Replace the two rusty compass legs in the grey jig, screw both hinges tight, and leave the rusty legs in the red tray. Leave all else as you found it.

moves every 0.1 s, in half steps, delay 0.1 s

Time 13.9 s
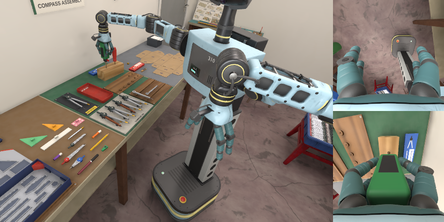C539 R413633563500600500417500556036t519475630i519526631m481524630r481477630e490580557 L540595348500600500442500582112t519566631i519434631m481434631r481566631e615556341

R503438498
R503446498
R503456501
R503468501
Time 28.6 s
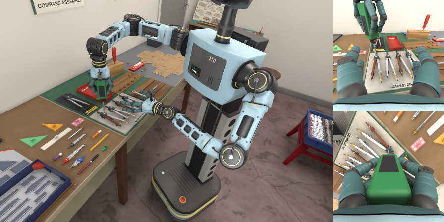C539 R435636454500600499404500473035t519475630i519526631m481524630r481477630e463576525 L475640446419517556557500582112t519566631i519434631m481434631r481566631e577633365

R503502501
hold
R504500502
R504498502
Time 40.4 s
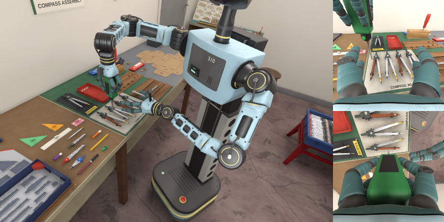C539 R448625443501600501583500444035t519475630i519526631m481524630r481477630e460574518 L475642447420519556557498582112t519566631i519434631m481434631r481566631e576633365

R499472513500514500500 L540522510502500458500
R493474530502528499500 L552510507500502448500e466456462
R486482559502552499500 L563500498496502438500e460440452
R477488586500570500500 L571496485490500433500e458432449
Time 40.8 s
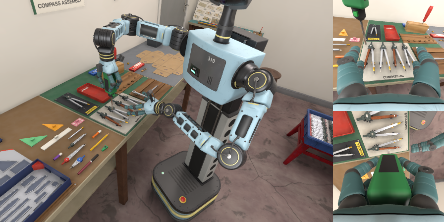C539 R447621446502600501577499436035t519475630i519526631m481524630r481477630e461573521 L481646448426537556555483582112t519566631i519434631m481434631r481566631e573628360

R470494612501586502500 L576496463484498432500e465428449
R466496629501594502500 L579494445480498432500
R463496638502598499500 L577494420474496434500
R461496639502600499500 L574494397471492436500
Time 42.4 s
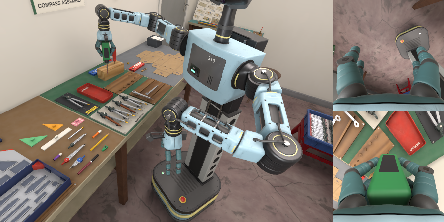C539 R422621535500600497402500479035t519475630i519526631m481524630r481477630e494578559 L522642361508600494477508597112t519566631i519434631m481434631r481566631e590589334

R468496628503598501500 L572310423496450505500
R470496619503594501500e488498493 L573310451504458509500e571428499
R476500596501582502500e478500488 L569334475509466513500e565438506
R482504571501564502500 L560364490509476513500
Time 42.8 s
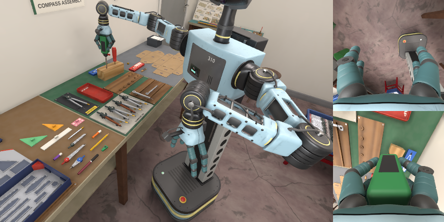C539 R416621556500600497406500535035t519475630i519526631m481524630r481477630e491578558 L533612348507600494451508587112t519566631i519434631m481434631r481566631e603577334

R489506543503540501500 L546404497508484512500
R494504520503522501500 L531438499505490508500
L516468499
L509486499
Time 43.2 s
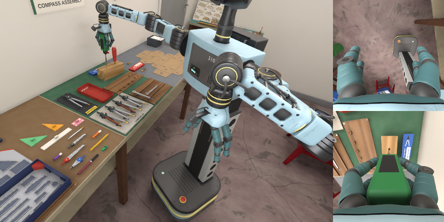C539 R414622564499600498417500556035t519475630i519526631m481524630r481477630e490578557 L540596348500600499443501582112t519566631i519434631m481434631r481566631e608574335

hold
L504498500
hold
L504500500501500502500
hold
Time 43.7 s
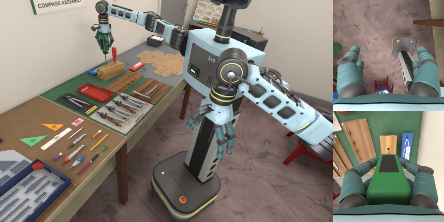C539 R413622564499600498417500556035t519475630i519526631m481524630r481477630e490578557 L541595348500600499442501582112t519566631i519434631m481434631r481566631e608573335

hold
hold
R501500497
R501502497
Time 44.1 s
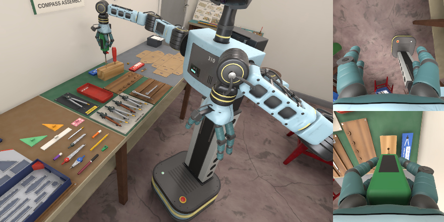C539 R413622564499600498417500556035t519475630i519526631m481524630r481477630e490578557 L541595348499600500442500582112t519566631i519434631m481434631r481566631e609573335

R501506494
R502510496
R503514498
R503518501
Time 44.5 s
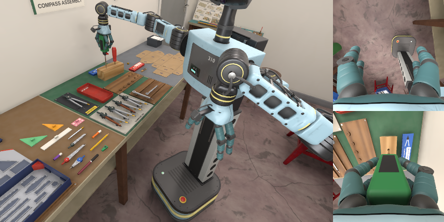C539 R413625564499600499417500556035t519475630i519526631m481524630r481477630e490578557 L541595348499600500442500582112t519566631i519434631m481434631r481566631e609573335

R504524500
R503530498
R503540498
R503544501
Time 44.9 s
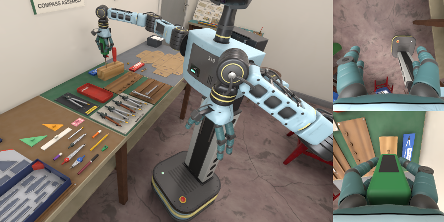C539 R413630563499600499417500556035t519475630i519526631m481524630r481477630e490579557 L541595348499600500442500582112t519566631i519434631m481434631r481566631e609573335

R503546501
R504544500
R504536500
R504528500
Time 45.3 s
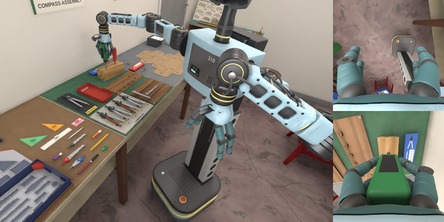C539 R413639564499600499417500556035t519475630i519526631m481524630r481477630e490579557 L540595348499600500442500582112t519566631i519434631m481434631r481566631e609574335

R504518500
R502510499
hold
hold
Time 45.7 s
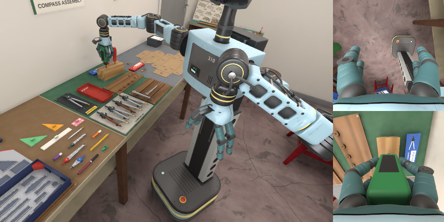C539 R413642564499600499417500556035t519475630i519526631m481524630r481477630e490579557 L541595348499600500442500582112t519566631i519434631m481434631r481566631e609573335

R504496500
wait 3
R503498498t499518494i500467488m500469488r500532485
Rt499508500i500483497m500484497r500516497
Rt500483505i500509504m500512505r500487505
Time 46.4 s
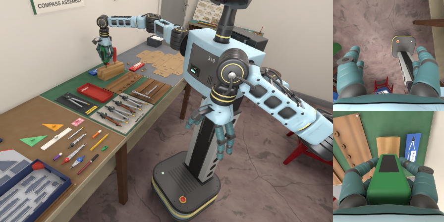C539 R413642563499600499417500556036t519474630i519527631m481524631r481477630e490579557 L541595348499600500442500582112t519566631i519434631m481434631r481566631e609573335

Rt500468503i500531502m500533502r500466503
R503500501t500466500i500538499m500540499r500460499
Rt500475497r500468497
Rt500486497i500518497m500518497r500482497
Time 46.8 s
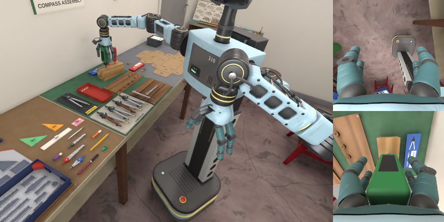C539 R413642564499600498417500556102t519441633i519559633m481558633r481442633e490579557 L541595348499600500442500582112t519566631i519434631m481434631r481566631e609574335

Rm500508498r500492498
Ri500503499m500503499
R502492499t500511499i500489499m500489499r500511499
R502486499502500499500t500512500
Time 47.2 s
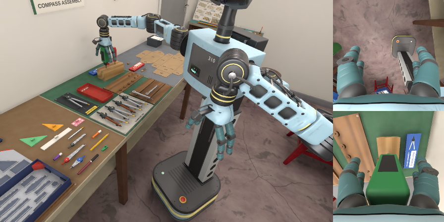C539 R413642564499600498417500556112t519436632i519564632m481564631r481436632e490579557 L541595348499600500442500582112t519566631i519434631m481434631r481566631e609573335

R502472499503500498500t500511500i500489500m500489500r500511500
R503458501t500511500i500489500m500489500r500511500
R502440499t500511499i500489500m500488499r500511499
R501426494t500511495i500489496m500489495r500511495
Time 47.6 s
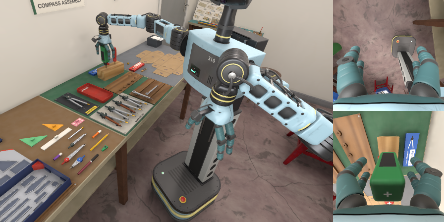C539 R413636564500600500417500556081t519452631i519550632m481549631r481451631e490579557 L541595348499600500442500582112t519566631i519434631m481434631r481566631e609573335

R499422491t500512487i500489490m500488488r500511488
R494424487t500516482i500485484m500483482r500517482
R493434478500494500500t500513485i500485484m500486485r500515485
R492446465500484500500t500510489i500488487m500489488r500512488
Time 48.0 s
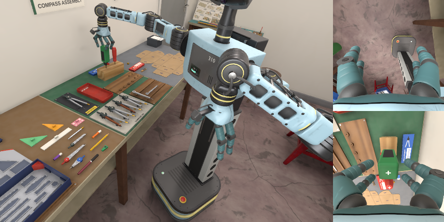C539 R412623562500600500417500556047t519470615i519533618m481531616r481469617e488578556 L541595348499600500442500582112t519566631i519434631m481434631r481566631e609573335

R496460443500462500500t500509495i500491491m500491493r500509493
R502472418500436500500t500509498i500492495m500492496r500508496
R515484393500410500500t500510499i500492497m500491498r500509498
R525492372500390500500t500506500i500491499
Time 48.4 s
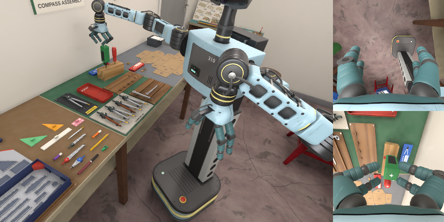C539 R412618550500600500404500528026t519481610i519523610m481522610r481479610e487577555 L541595348499600500442500582112t519566631i519434631m481434631r481566631e609573335

R534496357500378500500t500505499i500494499m500494499r500506499
R539498349499372498500i500495500m500495500r500505500
R540500344499370498500i500498498m500497498r500503498
R540500344499370498500t500504497i500494496m500494496r500506496
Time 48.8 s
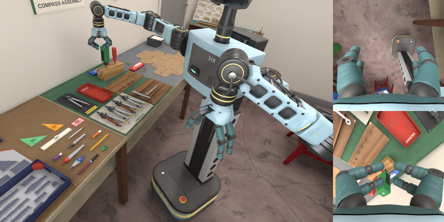C539 R417618525499600501409500458014t519486609i519516609m481516609r481485609e487577555 L541595348499600500442500582112t519566631i519434631m481434631r481566631e609573335

R538508345499370498500t500500501i500498500m500499500r500501500
R537518347499370498500t500499501
R535538359499376498500
R533558377499386498500
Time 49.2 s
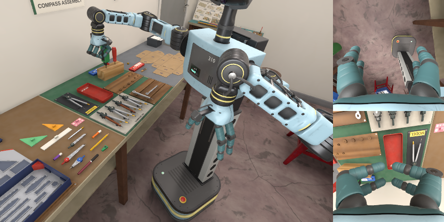C539 R423620500499600501462501407012t519486609i519514609m481514609r481486609e480577550 L541595348499600500442500582112t519566631i519434631m481434631r481566631e609573335

R525572406497408499500
R518578436497432499500e479504478 Le501500502
R512568464497460499500
R508550483497480499500
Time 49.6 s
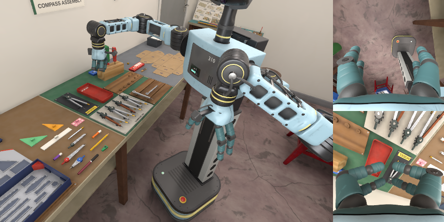C539 R426632487500600501506501400013t519486609i519514609m481514609r481486609e476578545 L541595348499600500442500582112t519566631i519434631m481434631r481566631e609573335

R504530495
R503514501
hold
hold
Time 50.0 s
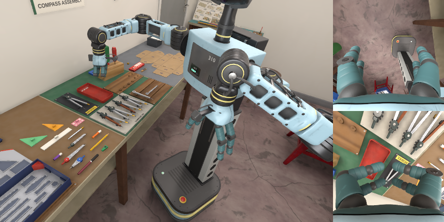C539 R426636486500600500509500400013t519486609i519514609m481514609r481486609e476578545 L541595348499600500442500582112t519566631i519434631m481434631r481566631e609573335

hold
B500501499
B502509492
B505523480
B509539465
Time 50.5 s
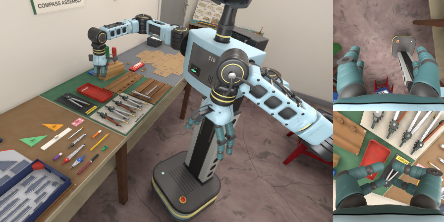C539 R427637487500600499508499400013t519486609i519514609m481514609r481486609e479578544 L540595348500600499444500583112t519566631i519434631m481434631r481566631e607573331

B512550455
B514555451
B514553453
B512544460
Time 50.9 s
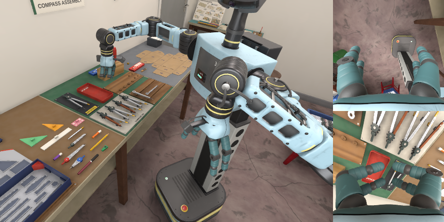C539 R440636484500600500495500400013t519486609i519514609m481514609r481486609e498578535 L534596331499600500454500589112t519566631i519434631m481434631r481566631e598573307

B508530472
B503514487
hold
hold
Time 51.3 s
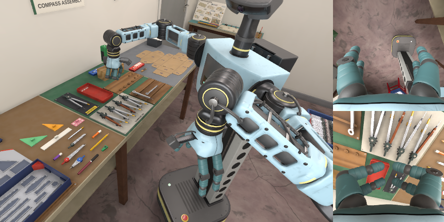C539 R445636483500600500489500401013t519486609i519514609m481514609r481486609e506578531 L528596324499600500461500592112t519566631i519434631m481434631r481566631e592573298

hold
hold
hold
hold
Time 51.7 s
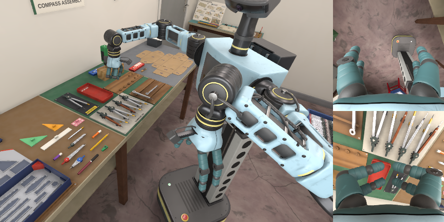C539 R445636484500600500489500401013t519486609i519514609m481514609r481486609e505578532 L529595325499600500460500592112t519566631i519434631m481434631r481566631e593573298

hold
hold
hold
hold
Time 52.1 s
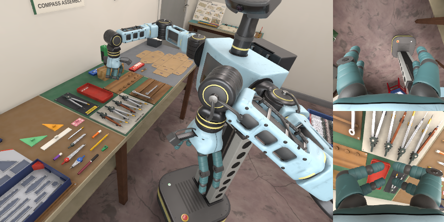C539 R445636484500600500489500401013t519486609i519514609m481514609r481486609e505578532 L529595325499600500460500592112t519566631i519434631m481434631r481566631e593573298

hold
R502502499 L502502499
R503512501e499514498 L503512501e498514501
R503528501e499530498 L503528501e498530501
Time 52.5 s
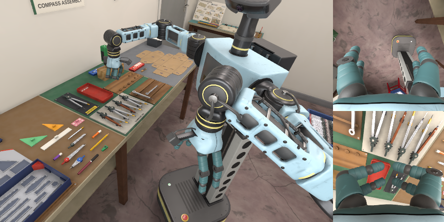C539 R445637484500600500489500401013t519486609i519514609m481514609r481486609e505579531 L529595325499600500460500592112t519566631i519434631m481434631r481566631e593574298

R503546501e499548498 L503546501e498548501
R503560501e499558498 L503562501e500558500
R502570499e499562498 L503572501e503564501
R503568501e499562498 L503570501e503564501
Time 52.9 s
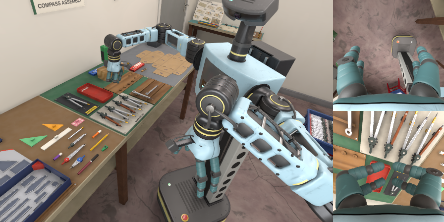C539 R445645484500600500489500401013t519486609i519514609m481514609r481486609e505587531 L529604325499600500460500592112t519566631i519434631m481434631r481566631e593582298

R503562501e499560498 L503564501e500562500
R501558502e499560498 L502558499e500560500
R500558500e499560498 L502558499e498558501
R502554499e499560498 L502554499e497558499
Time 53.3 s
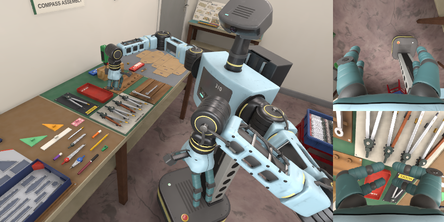C539 R445656484500600500489500401013t519486609i519514609m481514609r481486609e505597531 L529615325499600500461500592112t519566631i519434631m481434631r481566631e593593298

R502544499e499556498 L503546501e493556500
R503530501e500542500 L503530501e493542500
hold
hold
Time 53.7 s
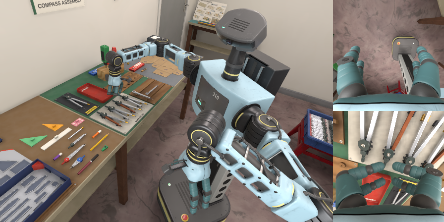C539 R445663484500600500489500401013t519486609i519514609m481514609r481486609e506605532 L529622325499600500460500592112t519566631i519434631m481434631r481566631e593600298

hold
L503500501
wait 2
R502506499
R501512497
R501524497
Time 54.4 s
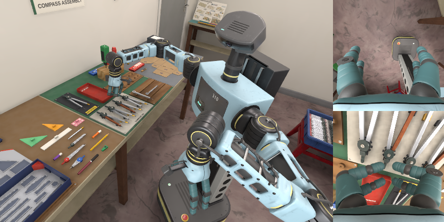C539 R445664484500600500489500401013t519486609i519514609m481514609r481486609e505605531 L529622325499600500460500592112t519566631i519434631m481434631r481566631e593600298

R500532500
R501536502
R503538501
R502532499
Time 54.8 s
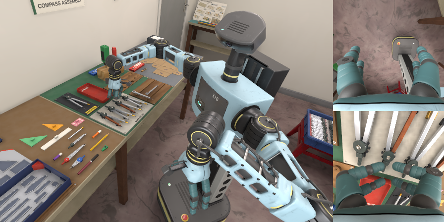C539 R445669484500600500489500401013t519486609i519514609m481514609r481486609e505606531 L529622325499600500460500592112t519566631i519434631m481434631r481566631e593600298

R503528501
R502520499
R503512501
R502506499
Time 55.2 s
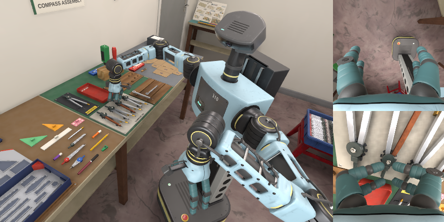C539 R445674484500600500489500401013t519486609i519514609m481514609r481486609e504607531 L529622325499600500460500592112t519566631i519434631m481434631r481566631e593600298

hold
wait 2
R503500501
hold
R501504502
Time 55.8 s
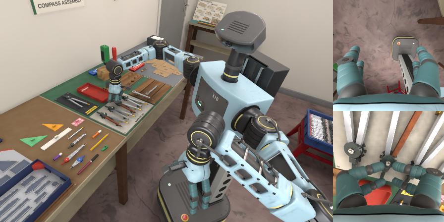C539 R445675484500600500489500401013t519486609i519514609m481514609r481486609e504607531 L529622325499600500460500592112t519566631i519434631m481434631r481566631e593600298

R501504502
R501506502
R503504501
R503504501
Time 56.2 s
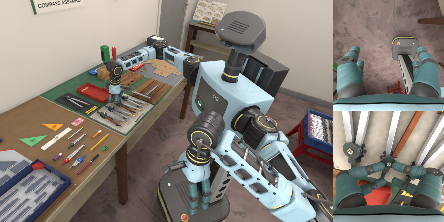C539 R445676484500600500489500401013t519486609i519514609m481514609r481486609e504607531 L529622325499600500460500592112t519566631i519434631m481434631r481566631e593600298

hold
R503504501
hold
R502504499i500501501
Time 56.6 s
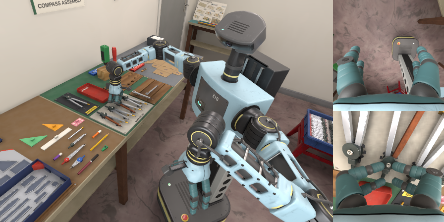C539 R445676484500600500489500401012t519485609i519513608m481514609r481486609e504607531 L529622325499600500460500592112t519566631i519434631m481434631r481566631e593600298

R501500502
hold
hold
R502500499i500502502
hold
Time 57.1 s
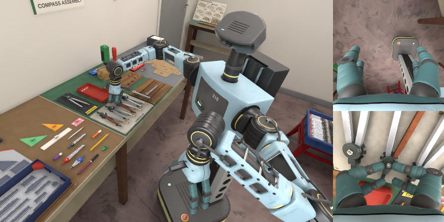C539 R445676484500600500489500401012t519485609i519514608m481514609r481486609e504607531 L529622325499600500460500592112t519566631i519434631m481434631r481566631e593600298

hold
R498500501502500506500t500498500i500505502m500502500r500497500
R497500499503500512500t500491500i500513502m500509500r500491500
R497502499504500517500t500492500i500514502
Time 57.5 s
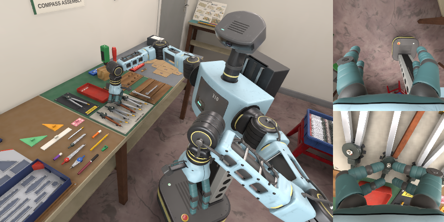C539 R445676484498600500489500401018t519483609i519517608m481516609r481483609e505607531 L529622325499600500460500592112t519566631i519434631m481434631r481566631e593600298

R497506499502500518500i500513502
R500506500502500518500i500503500
R503506501502500518500i500498499
R503506501503500519500
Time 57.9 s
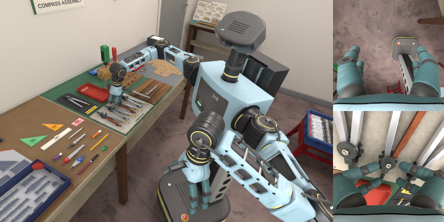C539 R444677484487599502489500401032t519477609i519526610m481523609r481477609e507607533 L529622325499600500460500592112t519566631i519434631m481434631r481566631e593600298

R503504501502500518500i500498499
hold
R503500501500500507500i500499500
hold
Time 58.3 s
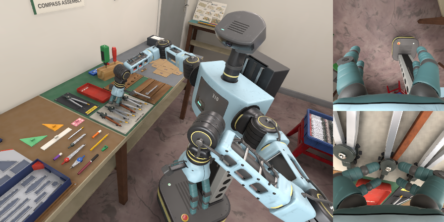C539 R444678484480598503489500401031t519477609i519524609m481523609r481477609e509607534 L529622325499600500460500592112t519566631i519434631m481434631r481566631e593600298

hold
hold
Rt500505500i500495500m500495500r500505500
hold
Rt500505500i500495500m500495500r500505500
